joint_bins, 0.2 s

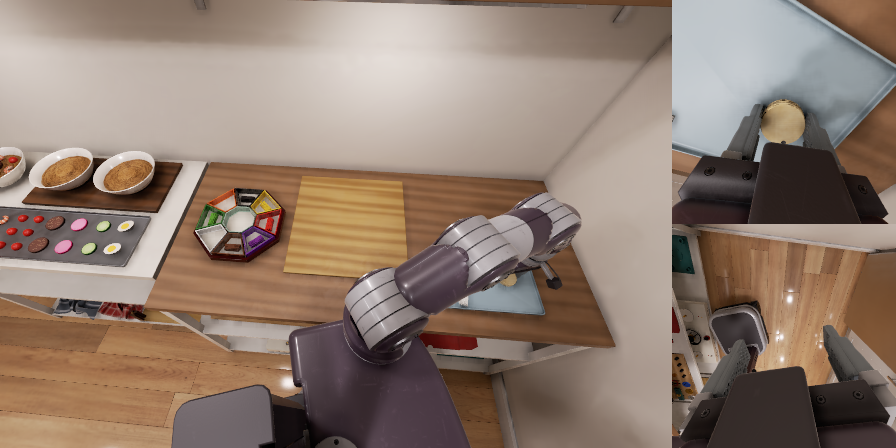R joints 39 26 13 97 0 44 -39, 381 -445 252, 0 0 -100, 0 -100 0, 94. L joints 14 69 18 54 0 38 74, 553 315 20, 1 0 -100, 100 -3 1, 52. Torso joints 760. Base. Head 78 56. Camera -42 69 844, 11 55 -83, 98 -21 0

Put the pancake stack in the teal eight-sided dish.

128 128 128 128 128 128 128 255 128 127 128 129 128 128 128 137 128 128 128 128 128 128
